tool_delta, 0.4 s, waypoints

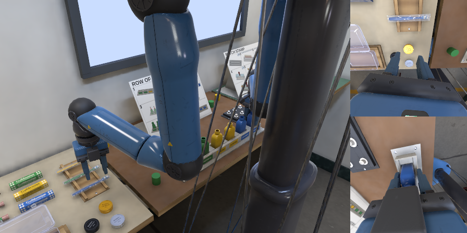R 356 645 1090, 0 100 -1, 65 0 -76, 45. L -267 561 643, 0 100 0, 88 0 47, 45. Base. Camera 710, -1 49 87, 100 2 0

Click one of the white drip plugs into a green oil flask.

R504494431499500487493 B500500500
